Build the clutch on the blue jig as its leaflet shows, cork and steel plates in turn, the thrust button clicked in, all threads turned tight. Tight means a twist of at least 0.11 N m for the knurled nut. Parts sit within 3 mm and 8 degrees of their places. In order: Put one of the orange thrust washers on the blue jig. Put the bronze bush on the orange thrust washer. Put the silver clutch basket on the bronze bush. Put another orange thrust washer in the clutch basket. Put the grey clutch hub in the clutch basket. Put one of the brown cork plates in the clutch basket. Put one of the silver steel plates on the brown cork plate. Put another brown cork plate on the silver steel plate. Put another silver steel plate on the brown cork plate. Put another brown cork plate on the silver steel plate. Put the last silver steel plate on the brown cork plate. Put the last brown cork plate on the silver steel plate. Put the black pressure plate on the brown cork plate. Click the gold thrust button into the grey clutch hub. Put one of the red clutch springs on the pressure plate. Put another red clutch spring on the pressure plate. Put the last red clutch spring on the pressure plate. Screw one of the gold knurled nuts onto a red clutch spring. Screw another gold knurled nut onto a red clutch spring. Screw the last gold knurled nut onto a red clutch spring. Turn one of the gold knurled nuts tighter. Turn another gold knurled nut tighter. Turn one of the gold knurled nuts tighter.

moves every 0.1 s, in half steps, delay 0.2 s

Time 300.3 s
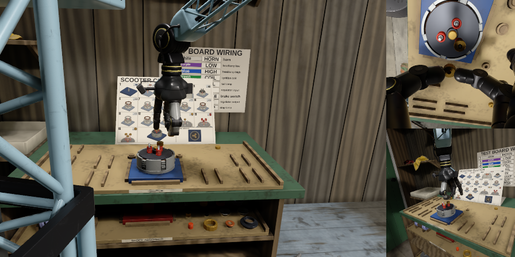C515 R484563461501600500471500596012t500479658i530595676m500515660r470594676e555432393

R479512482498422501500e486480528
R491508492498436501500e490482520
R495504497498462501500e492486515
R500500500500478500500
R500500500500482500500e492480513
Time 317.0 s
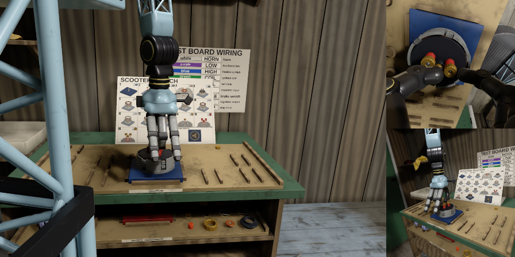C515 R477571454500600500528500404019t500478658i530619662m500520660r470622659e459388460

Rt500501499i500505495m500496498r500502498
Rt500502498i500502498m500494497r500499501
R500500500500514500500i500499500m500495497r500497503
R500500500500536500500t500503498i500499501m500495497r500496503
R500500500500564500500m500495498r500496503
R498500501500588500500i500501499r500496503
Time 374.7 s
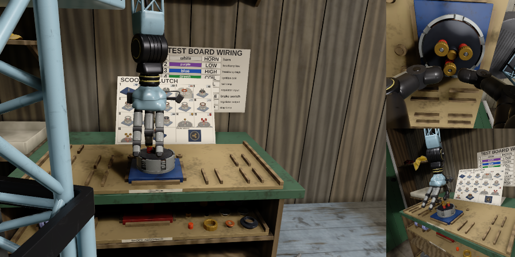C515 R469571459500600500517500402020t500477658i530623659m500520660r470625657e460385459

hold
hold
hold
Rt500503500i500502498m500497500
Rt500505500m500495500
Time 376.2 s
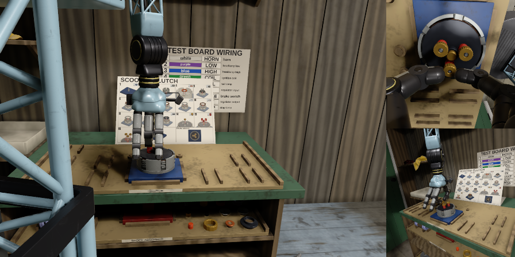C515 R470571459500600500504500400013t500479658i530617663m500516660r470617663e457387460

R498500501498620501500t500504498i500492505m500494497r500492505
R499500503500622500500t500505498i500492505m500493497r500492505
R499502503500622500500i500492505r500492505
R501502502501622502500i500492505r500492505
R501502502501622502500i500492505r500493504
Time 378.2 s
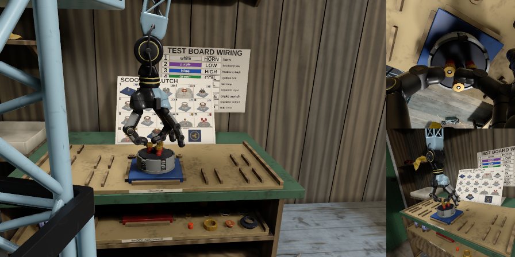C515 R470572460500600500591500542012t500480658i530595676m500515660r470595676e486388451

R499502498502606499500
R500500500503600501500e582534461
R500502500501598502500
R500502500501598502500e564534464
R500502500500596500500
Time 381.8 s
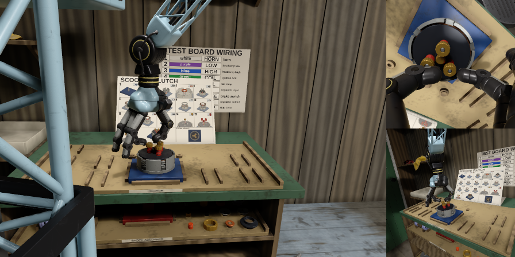C515 R469571459500600500423500436021t500475657i530594676m500520660r470595676e535414423

R502494499498414501500t500504499i500520489r500519489e473470519
R502498499496412501500t500504499i500520489r500520488
R500500500496412501500t500503499i500515490r500518488
R500500500497412499500i500512491r500511492
R500498500497412499500i500509492r500508494e468478523
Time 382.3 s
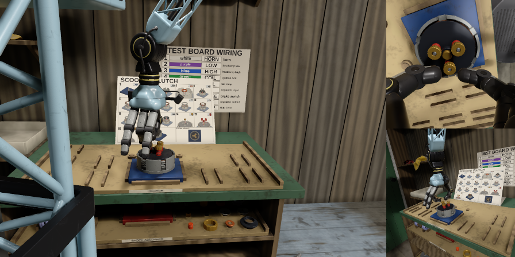C515 R469570459500600498485498401022t500475658i530611667m500521660r470611667e528406428

R500498500497410499500t500501500
R501500502497408499500i500503497
R503500501497404499500r500501499
R500500500497400499500
R500500500499396496500i500501500
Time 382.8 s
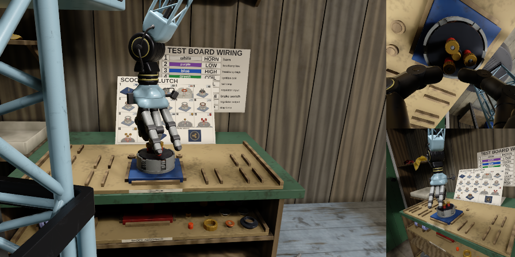C515 R470570459503600497561496421020t500477658i530623658m500521660r470624658e519400435

R500500500499392496500e456478525
R498500501499388496500
R498500501501386497500
R501498502501386497500
R500498500501386497500e452478520
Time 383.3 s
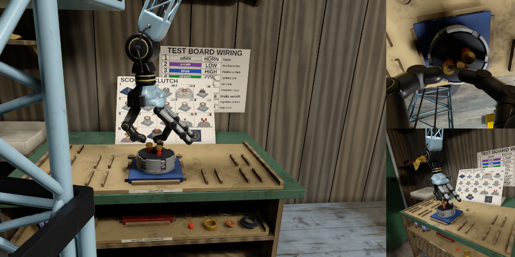C515 R470570459506600500600494502020t500477658i530625657m500521660r470624657e508394442

R500498500501386497500
R499500498503388497500
R500502500503388497500e474490511
R498502501504388499500
R500502500502392499500
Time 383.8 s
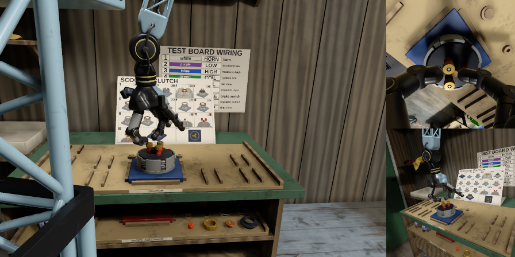C515 R470570460504600508549491586020t500477658i530625657m500521660r470624657e496389447

R500504500502408499500
R500506500502432499500
R502508499500458500500
R502508499500478500500
hold
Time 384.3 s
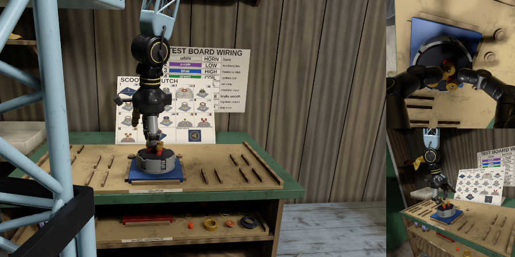C515 R469571460496599511466489593020t500477658i530625657m500521660r470624657e492388449

hold
hold
Rt500502500m500497500
Rt500505500m500495500
Rm500495500
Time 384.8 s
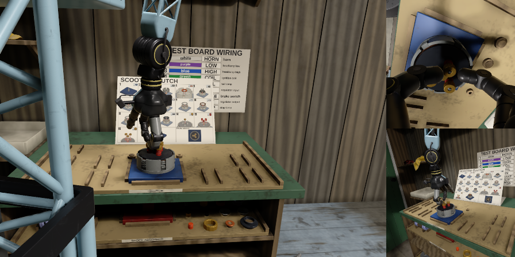C515 R469572460495599510457489590020t500477658i530625657m500521660r470624657e491388449

Rt500504500m500495500
Rt500499500m500499500
Rt500502498i500498501m500494497r500498502
R499502503501504502500i500497502m500495497r500496503
R501502502501520502500t500504498i500497503m500494497r500496504e516506492
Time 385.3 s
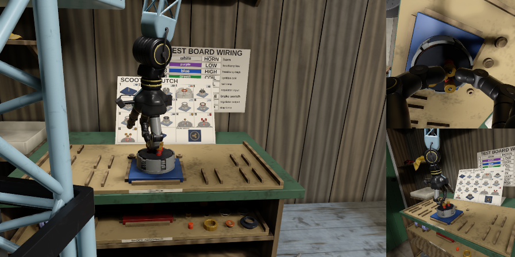C515 R469572460495599510457489590013t500480658i530625657m500516661r470624657e491388449

R501502502500542500500
R501502502500566500500i500501499m500494497r500495504
R501502502500584500500t500505498m500493497r500497503e527512493
R500502500500596500500t500506498m500492496r500497502
R500502500500604500500i500501499m500491496r500497502
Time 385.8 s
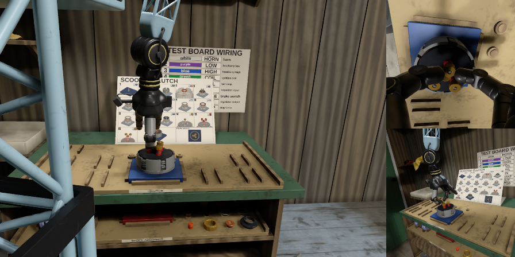C515 R469572460499599511490489599013t500479658i530618663m500516660r470618662e493389448

R501502502500606500500e541522484
R501502502502606499500t500507497i500501499m500490495r500495503
R501502502502606499500m500489494r500495503
R501502502500606500500t500508496m500488494r500495503
R501502502501606502500i500502498m500488493r500497502e543528484
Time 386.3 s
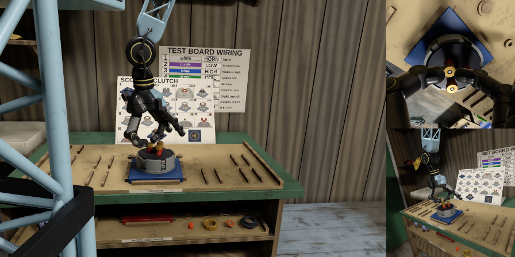C515 R470572460508599509565489575013t500479658i530614666m500516660r470614665e502394445

R500502500502604499500t500509496i500502498m500487493r500497502
R500502500500604500500e544532481
R501502502500606500500t500510495i500503498m500485492r500497502
R501502502500606500500
R503502501502606499500t500510494m500484490r500496502e537526479
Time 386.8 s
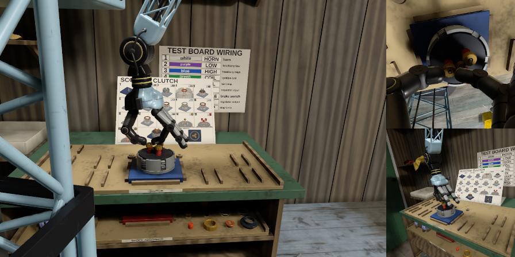C515 R469572459512599498598488483013t500480658i530610669m500516661r470608669e512400441

R503502501502606499500
R502502499501606502500t500511494i500499500m500482490r500497502
R502502499501604502500
R500502500500604500500t500512493i500499501m500481488r500497502e534518474
R500502500500604500500t500513493i500494504m500480488r500496502
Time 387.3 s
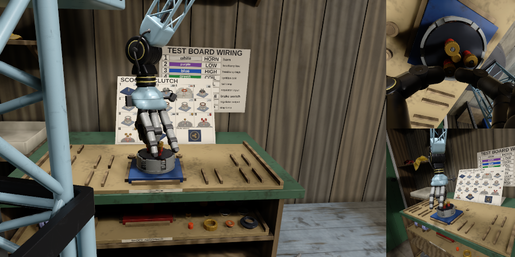C515 R469572459505599490544489411013t500480658i530612667m500516661r470604671e521406436

R500502500500598500500
R502502499500584500500t500514492i500496503m500479487r500497502
R500502500500566500500i500497502m500478486r500497501e520508483
R500502500500544500500
R500502500500524500500t500515491i500501499m500477485r500497501
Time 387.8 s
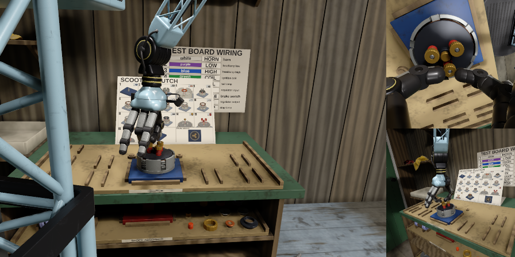C515 R469572459496599489464488408013t500480658i530607671m500516661r470600674e527409430

Ri500500499r500498501
Ri500499501r500498501
Ri500496502r500498501
Ri500495503
Rt500511494i500499500m500483490
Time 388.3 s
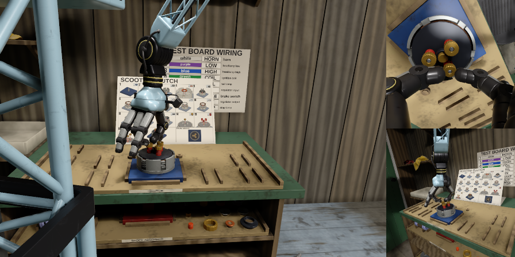C515 R469572459495599490450489414013t500480658i530606671m500516661r470596675e529409428

Rt500503499i500503498m500495498r500501500
Rt500499500i500504498m500501500
hold
Rt500498500
Rm500502500
Rt500495500m500504500
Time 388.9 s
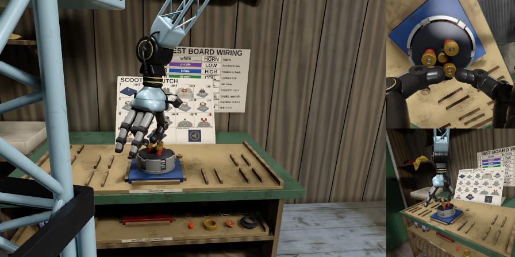C515 R469572459495599490450489414013t500480658i530606671m500516660r470597676e529409428

hold
Rt500494501
hold
R502500499t500495501
Rt500496502
R503498501500498500500
R503496501500486500500
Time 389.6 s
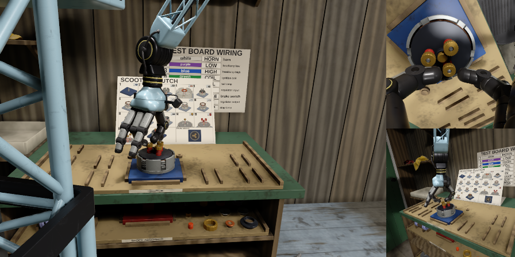C515 R469572459495599490450489414022t500475657i530606671m500520660r470597676e529409429

R503492501500470500500
R500492500498450501500t500499501
R500490500498434501500t500503500i500508494r500512493
R505492503500424500500t500504499i500510493r500517490e490492508
R513494506500418500500t500504499i500511492r500522486
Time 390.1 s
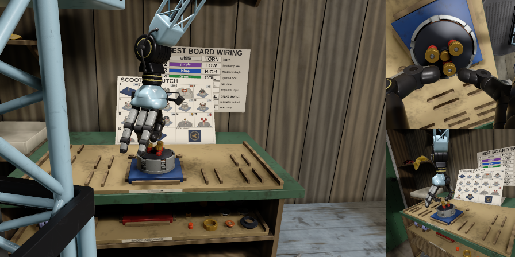C515 R469570459497599488474488404025t500472659i530606671m500520660r470597675e528408429

R518496509500416500500t500503499i500512491r500517488
R521498514500416500500i500509492r500511491
R526500515500416500500i500507494r500506495
R528502514500416500500
R523504512500416500500r500502498e488492508
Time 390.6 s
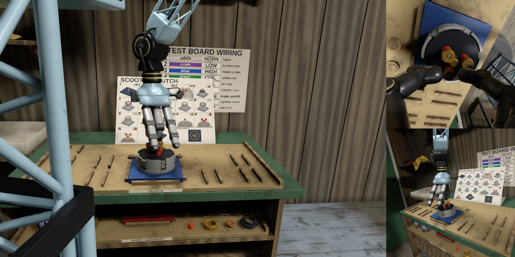C515 R473569462505599490545488411020t500477658i530622659m500520660r470622659e524405432

R513506508500418500500e490494508
R505508503500430500500e489496510
R502508499502446499500e487498511
R500508500502468499500e494500506
R500508500500484500500
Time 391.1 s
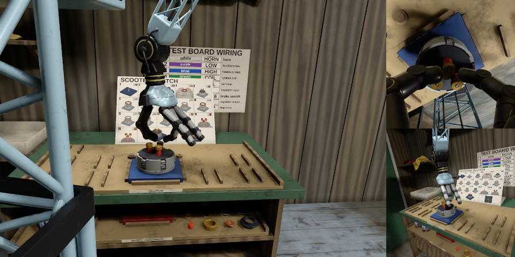C515 R478571464510599495591489460020t500477658i530625657m500520660r470624657e522403434

R500504500500494500500
hold
hold
Rt500502500m500497500
Rt500505500m500494500
hold
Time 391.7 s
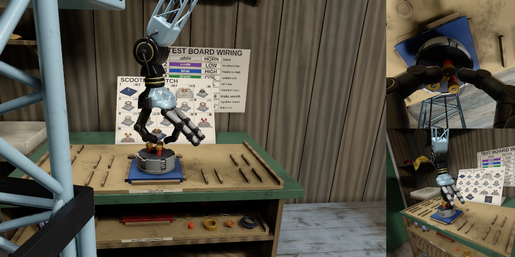C515 R478572464511599497595489471020t500477658i530625657m500520660r470624657e521403435

Rt500499500m500494500
Rm500498500
Rt500503498i500499501m500494497r500499502
Ri500497502m500496497r500498502
R498500501500506500500t500505498i500496503m500495497r500496504
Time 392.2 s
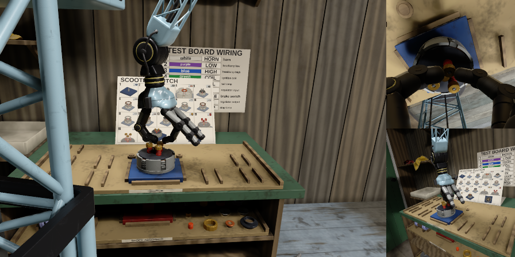C515 R478572464511599497595489471013t500478658i530625657m500515661r470624657e521403435

R497500499500514500500i500497503r500494505
R497500499500524500500i500495504m500494497r500494505
R497500499500530500500t500505498i500494504m500493496r500495504
R500502500500536500500i500496503m500492496r500495503
R500502500500538500500t500505498i500496503m500491495r500496503
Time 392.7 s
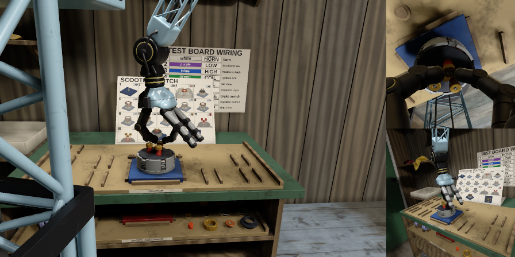C515 R478572464511599496592489463013t500479658i530620661m500515661r470619662e521404435

R500502500500538500500m500489495r500497502e514512491
R500502500500538500500t500506497i500496503m500489494r500497502
R499502498500540500500
R500502500500540500500t500507497i500497502m500487494r500497502
R500502500500538500500i500497502m500487493r500497502
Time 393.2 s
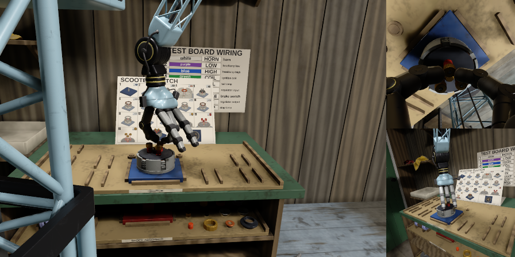C515 R477572464509599493576489435013t500479658i530614666m500516661r470613666e523406433

R500502500500538500500t500507497i500496502m500486493r500497502
R500502500500538500500
R500502500500538500500t500508496i500497502m500485492r500497502
R500502500500538500500
R500502500500540500500t500509495i500497502m500484490r500497502e515508489
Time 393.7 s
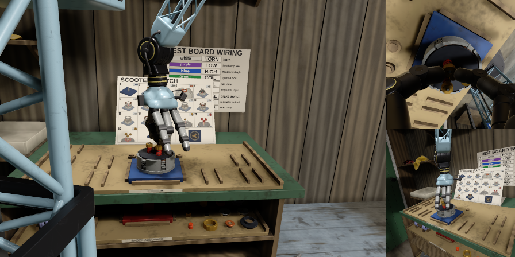C515 R477572464506599490550489414012t500480658i530608669m500515660r470609668e525407432

R500502500500540500500t500510495i500497502m500483490r500497502
R500502500500540500500
R500502500500538500500i500497502m500482489r500497502
R500502500500538500500
R500502500500540500500t500511494i500496502m500480488r500496502
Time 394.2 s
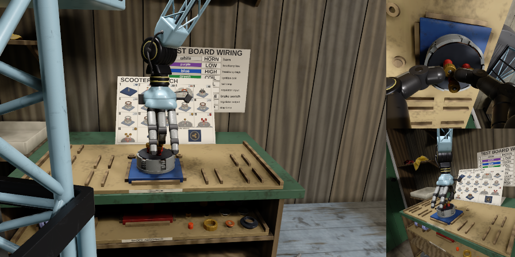C515 R477572464502599489518489402012t500480658i530605671m500515660r470605671e528408430

R500502500500538500500
R500502500500528500500t500512494i500497502m500479487r500497501
R500502500500520500500t500513493i500497501m500478486r500497501
R500502500500516500500
R500502500498514501500i500497501m500477485r500497501
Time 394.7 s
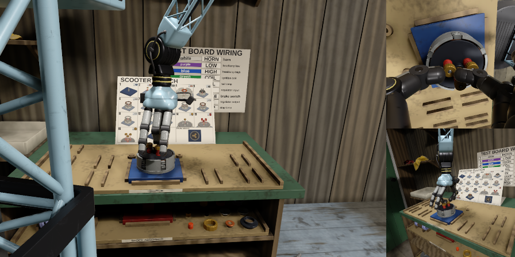C515 R477572464499599489489489401012t500480658i530601673m500515660r470601673e529408428

R500502500498514501500
R500502500500514500500t500514492i500497501m500476484r500497502
R500502500500514500500
R500502500500514500500
R500502500500514500500
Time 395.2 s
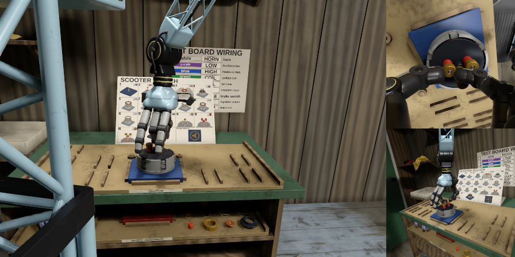C515 R477572464497599489476488404012t500480658i530597675m500515660r470597675e530409427

R500502500500514500500
R500502500500514500500
R500502500500514500500e505506496
R500502500500514500500
R500502500500514500500
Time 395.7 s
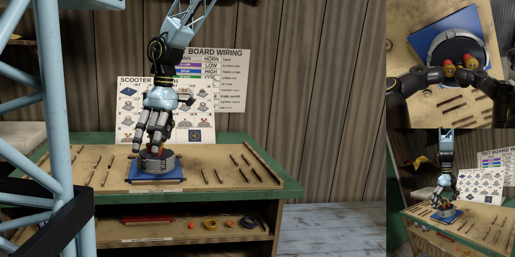C515 R477572464496599489465489407012t500480658i530595675m500515660r470595676e530408427

R500502500500514500500
R500502500500514500500
R500502500498514501500
R500500500500496500500
hold
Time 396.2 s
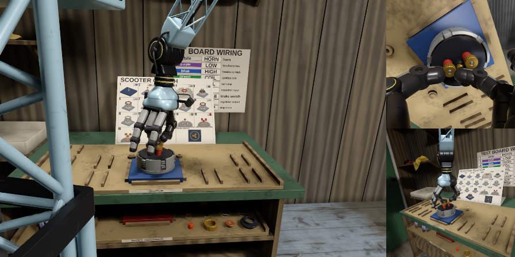C515 R477572464495599490455489411012t500480658i530595675m500515660r470595676e531409426

hold
R500500500500502500500
hold
Rt500509495i500500501m500483490
Rt500502499i500500501m500496498
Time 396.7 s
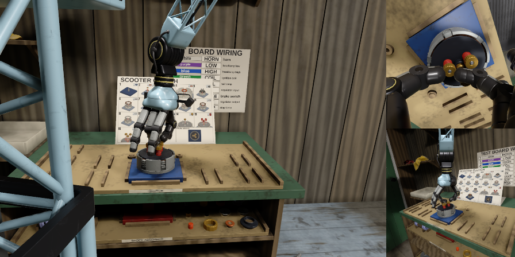C515 R477572464495599490457489410012t500480658i530595675m500515661r470595676e531408426

Rt500499500i500499500m500501500
Ri500499500
Rt500498500m500502500
Rt500498500
Rt500496500i500509496m500505500r500508496
Rt500498500i500519490r500517491
Rt500499500i500520489r500520488
Ri500518488r500516489
Ri500512490r500512491
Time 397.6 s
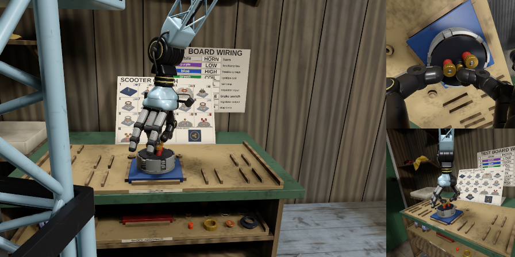C515 R477572464495599490457489411018t500477658i530599674m500519661r470599674e531408426

R500498500i500509493r500510492
R500496500500496500500
R500494500502484499500i500503497m500500499
R500492500504470499500i500501499
R499492498506450498500r500501499
